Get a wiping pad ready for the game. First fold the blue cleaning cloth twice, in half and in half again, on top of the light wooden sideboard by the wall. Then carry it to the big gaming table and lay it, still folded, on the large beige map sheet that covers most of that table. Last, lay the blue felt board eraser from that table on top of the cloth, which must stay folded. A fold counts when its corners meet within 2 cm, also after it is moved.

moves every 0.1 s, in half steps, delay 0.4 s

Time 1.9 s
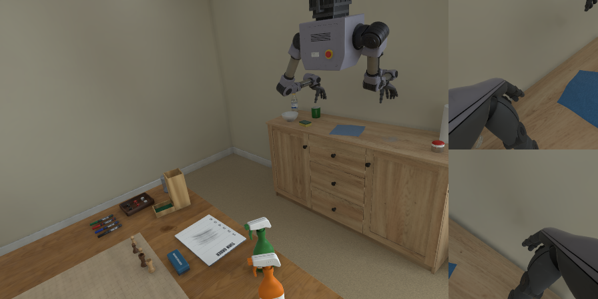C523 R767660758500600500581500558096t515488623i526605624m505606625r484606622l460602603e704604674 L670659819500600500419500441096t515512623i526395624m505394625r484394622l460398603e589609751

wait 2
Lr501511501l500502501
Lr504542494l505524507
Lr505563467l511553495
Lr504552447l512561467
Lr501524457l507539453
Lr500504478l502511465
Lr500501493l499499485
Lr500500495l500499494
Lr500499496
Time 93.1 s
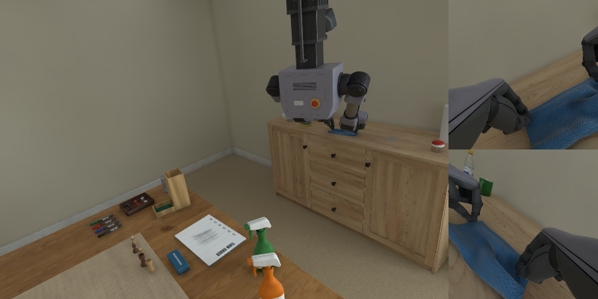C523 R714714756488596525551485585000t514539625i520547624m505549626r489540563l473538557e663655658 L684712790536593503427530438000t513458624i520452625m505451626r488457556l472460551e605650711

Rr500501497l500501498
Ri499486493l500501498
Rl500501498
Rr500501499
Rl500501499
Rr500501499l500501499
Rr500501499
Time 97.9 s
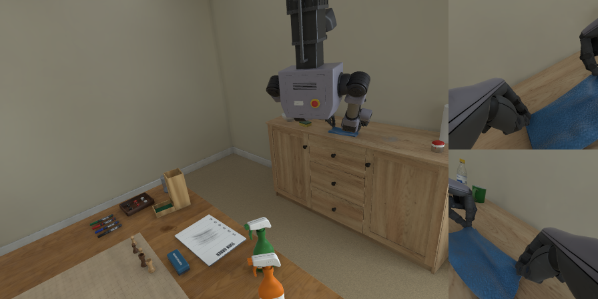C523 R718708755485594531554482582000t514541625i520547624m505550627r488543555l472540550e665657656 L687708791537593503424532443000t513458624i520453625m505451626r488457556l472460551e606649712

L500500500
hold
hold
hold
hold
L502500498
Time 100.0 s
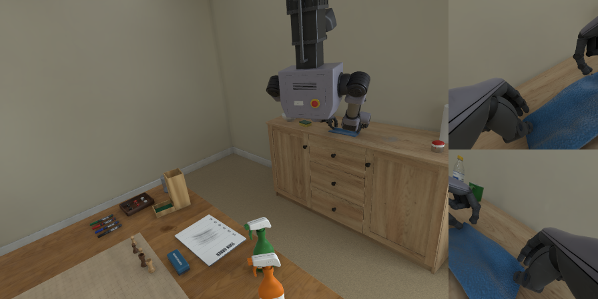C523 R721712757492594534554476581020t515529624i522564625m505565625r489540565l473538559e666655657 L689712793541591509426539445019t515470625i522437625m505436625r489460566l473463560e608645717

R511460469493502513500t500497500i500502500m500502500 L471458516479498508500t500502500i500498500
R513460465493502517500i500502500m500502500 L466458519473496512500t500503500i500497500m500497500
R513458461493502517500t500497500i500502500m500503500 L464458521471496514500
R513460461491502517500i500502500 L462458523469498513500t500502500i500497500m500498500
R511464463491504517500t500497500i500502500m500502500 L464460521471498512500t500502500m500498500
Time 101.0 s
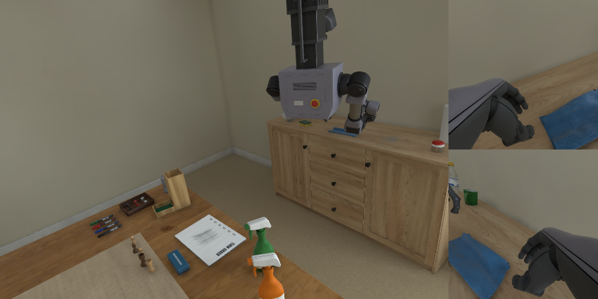C523 R725694744476594526560493580032t515523624i523570625m505571626r489540566l473538559e669659651 L676694798530594481425511435032t515476624i523430625m505430625r489460566l473463560e604643723

hold
hold
R499516516503500492500t500502500i500498500m500498500 L515514493512500499500t500498500i500502500m500502500
R495532534505500484500t500504499m500497499 L529528486524498496500t500495499m500502499
R493540540508500481500t501513498i499493499m500493498r500500498l500500498 L538538477529496494500t500498500m500501500
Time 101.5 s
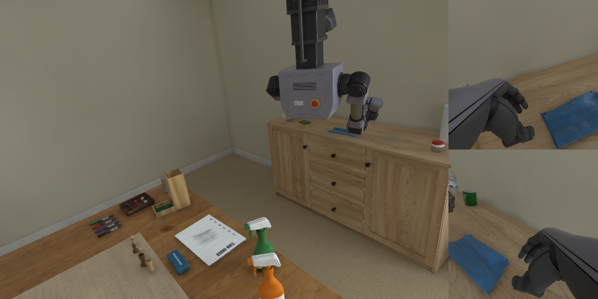C523 R725691741471593524561498579034t515522624i523571625m505571626r489540566l473538559e671659650 L673691799526593474425502434034t515478624i523429625m505429625r489460566l473463560e603639726

R495540540508500479500t500502500i500497500m500497500r500500501l500499500 L538538479531496495500t500496500i500504500m500504500
R494542544508500479500t500501501i500497500m500497501r500500501 L540540479533496495500t500497500i500502500m500501500
R494540544508500479500t500501500i500498500m500498500r500500501l500500501 L538540481531496495500t501488497i499507498m500506498r500500498l500500498
R495538540508500479500t501514496i499492498m500493497r500500497l500501498 L536536483529496494500t500499500i500502500m500502500r500500501l500499500
R497536536508500481500t500501500i500498500m500498500r500500499l500501500 L533534489528496496500t500501500m500500501r500500501
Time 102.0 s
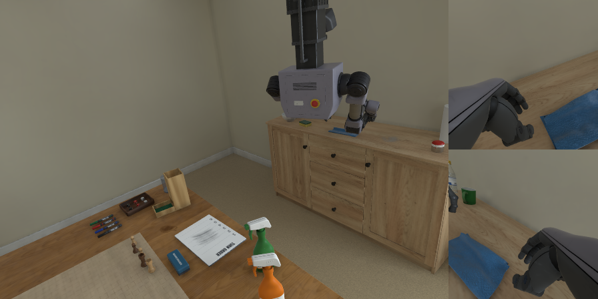C523 R725696746480594527560490579026t515527623i522568625m505568625r489540566l473538559e668658653 L678696798529595487426513434029t515474624i523430625m505431625r489460566l473463560e605644720

R498530526507502485500t500500501m500499500 L526530496522496496500t501493498i500504499m500503499r500500499l500500499
R501524516505502486500t500506498i500497499m500496499r500500499l500500499 L522526504519496494500t500502501i500501500m500501500r500499500l500501500
R501520510505502490500t500497501i500501501m500501501r500500501l500500501 L515520507512498495500t500500501i500501500r500499500
R501516508503502492500 L512518505508498497500t500493498i500504499m500504499r500500499l500500499
R504512504502502494500i500503501 L511516507506500497500t500501501i500500501m500501501r500501500l500499501
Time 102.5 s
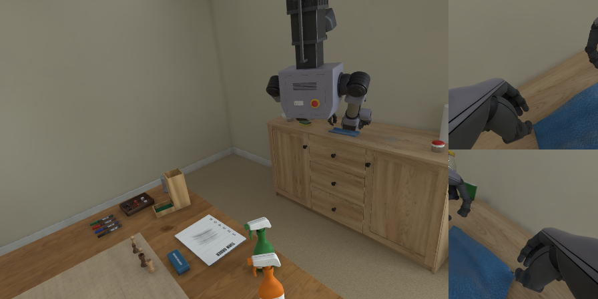C523 R724707757497594533556474578010t516536622i522561624m505561624r489540564l473538558e665655658 L688706794533593514429534438020t515469624i522435625m505434625r489460566l473462559e610648710

R502510504502500496500 L507516507506498497500t500495499i500502500m500502500l500499500
R502508502 Lt499506502i500497501m500498501r500500501l500500501
R502502500500500498500
R500502498
hold
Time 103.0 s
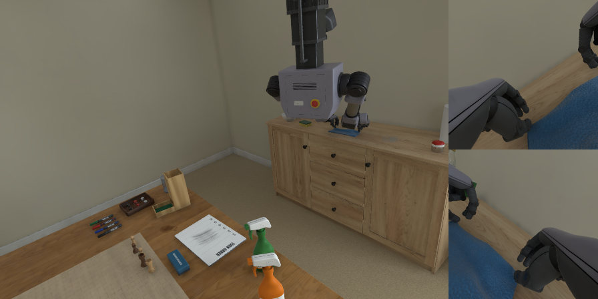C523 R725712760506593536555467576017t515531624i522563626m505563625r489540566l473538560e666653660 L693711796536590525432544441010t516463623i522439624m505438624r489460565l473463558e614641715

Rt499500500 L500500502
hold
Lt500501500
hold
hold
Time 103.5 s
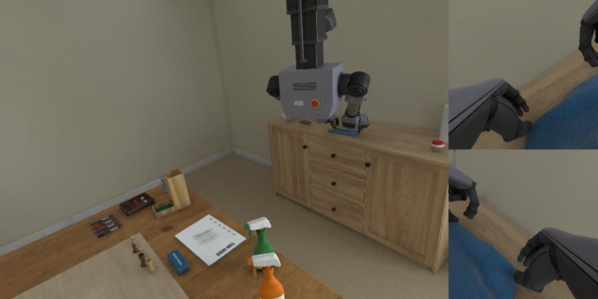C523 R725713761507593537555466576018t516531624i522563625m505563625r489540566l473538560e666653660 L693712796537589527433546441017t515468624i522436625m505436625r489460566l473463559e615637717

R500502500t500499501 L500502500t500502500
R500504500 L500506498
R500504500 L500506500t501502500
R500506498
Rt499498500
Rt499497500 L498504496t500503501
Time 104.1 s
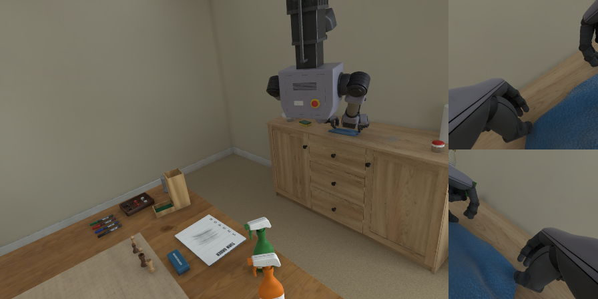C523 R725713761507593537555466576017t515531624i522563625m505563625r489540566l473538560e666653660 L693712797537589527433546441017t515469624i522436625m505436625r489460566l473463559e616636718

hold
Rt499496501 Lt500504501
hold
R498506498 L498506496t499505501
Rt499496501
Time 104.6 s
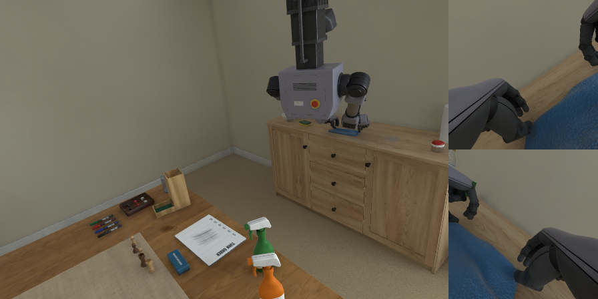C523 R725713761507593537555465576017t515532624i522563625m505563625r489540566l473538560e666653660 L693713797537589527433546441017t516468624i522436625m505436625r489460566l473463559e616636719

hold
Lt499506502
Rt499495501
hold
R500506494 L496506496t499506501
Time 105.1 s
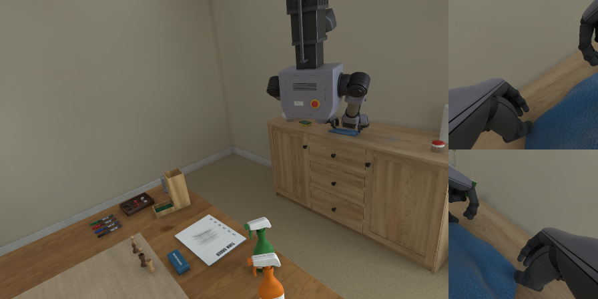C523 R725713761507593537555465576017t515531624i522563625m505563625r489540566l473538560e666653661 L693713797537589527433546441017t515468624i522436625m505436625r489460566l473463559e616636719

L494504498
R501504492 L494502498t499507501
R503504492t499495500 L494502498
R503506492 L494504500
R502506494t498495500
R502504494 L494504501
R503504492 Lt497505500
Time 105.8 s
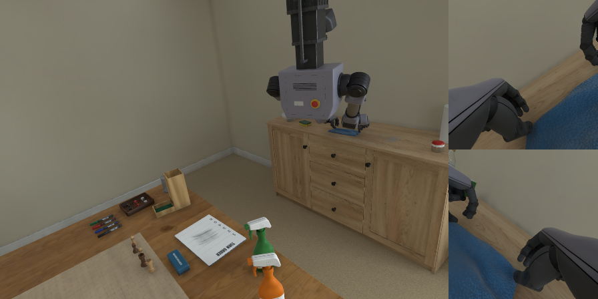C523 R726713761507593537555465576018t515531625i522563625m505563625r489540566l473538560e666654660 L693713797537589527433546441018t515470625i522436625m505436625r489460566l473463559e615637718

Rt497496501 L494504500
Lt497504500
hold
Lt497504501
hold
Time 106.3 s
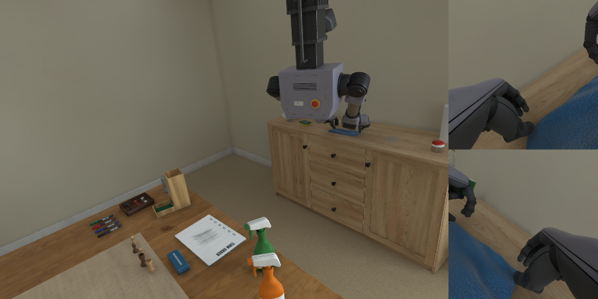C523 R727713760507593537555465576019t516530624i522563625m505563625r489540566l473538560e667654660 L693712798537589527433546441019t517471625i522436625m505436625r489460566l473463559e615637718

Rt497497501 Lt496504501
Rt497495501i500501500m500502500 L496500500t496505501i500499500m500499500
R498490496 L496488500
R499474494t497494501i500502500m500502500 L496472498498502502500t497506500i500498500m500498500
R501464488498500506500i500502500m500502500 L490464499492502501500t501501499i500498500m500498500
R501462482495500512500t501501500m500501500 L481462506484502503500t502497499i500499500m500499500
R502462476495500516500t502501499i500502500m500502500 L473464510478502504500t503498500i500498500m500498500
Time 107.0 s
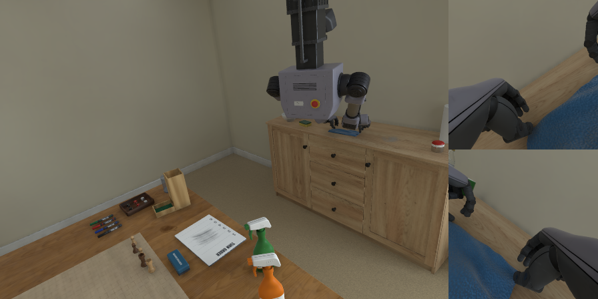C523 R727713760507593537555465576019t516530624i522564625m505563626r489540566l473538560e667654659 L692712798537589527433546441020t515471625i522436625m505436625r489460566l473463559e614638718

R500468470494498520500t502503499i500501500m500501500 L467468507473504506500t502500500i500498500m500498500
R501472464492498521500t501499499i500503500m500503500 L465470505469506507500t501502500i500497500m500497500
R499470466492498519500t501500500i500501500m500501500 L467470507469506507500t500501500i500499500m500499500
R499468466492498519500t500497500i500503500m500503500 L465468509469504505500t500502500i500498500m500498500
R499470468492498521500t500499500i500501500m500501500 L467470507469506505500
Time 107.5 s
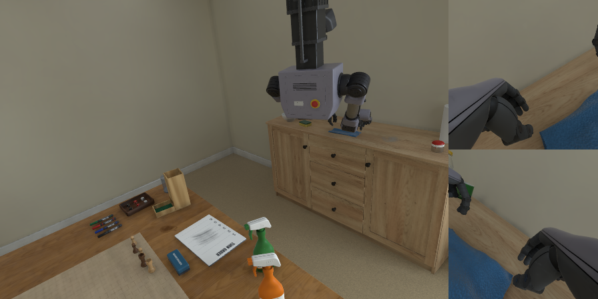C523 R726704756501594534557472577026t514525625i522566625m505566626r489540566l473538560e664657656 L688704798535592517431537438025t514473624i522434625m505434625r489460566l473463559e610647713

R501474468492500519500t500497500i500503500m500503500 L469474505471506506500t500503500i500497500m500497500
R502476474493500515500 L473474508475504506500t500502500
R499486482495500512500 L482484504484502505500
hold
hold
